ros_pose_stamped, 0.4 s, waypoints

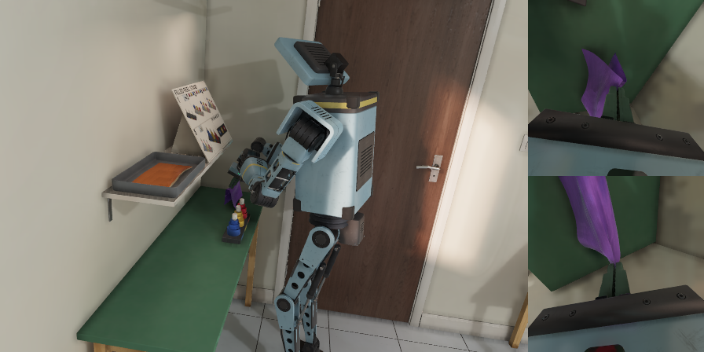R 540 -203 128, 48 2 -88, 82 36 45, 2. L 479 -32 125, 51 -9 -86, 80 41 43, 2. Base. Camera -476 1475 804, 43 -84 -33, -87 -48 9
right_pose: {position: {x: 0.5404, y: -0.2035, z: 0.1275}, orientation: {x: 0.548, y: 0.799, z: 0.146, w: 0.197}}
right_gripper: {position: 0.0019}
left_pose: {position: {x: 0.4789, y: -0.0325, z: 0.1249}, orientation: {x: 0.532, y: 0.803, z: 0.107, w: 0.245}}
left_gripper: {position: 0.0017}
base: {forward: 0.0000, left: 0.0000, turn_left: 0.000}

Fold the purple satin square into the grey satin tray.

right_pose: {position: {x: 0.5261, y: -0.1970, z: 0.1624}, orientation: {x: 0.550, y: 0.781, z: 0.197, w: 0.220}}
right_gripper: {position: 0.0034}
left_pose: {position: {x: 0.4696, y: -0.0246, z: 0.1597}, orientation: {x: 0.529, y: 0.790, z: 0.150, w: 0.272}}
left_gripper: {position: 0.0000}
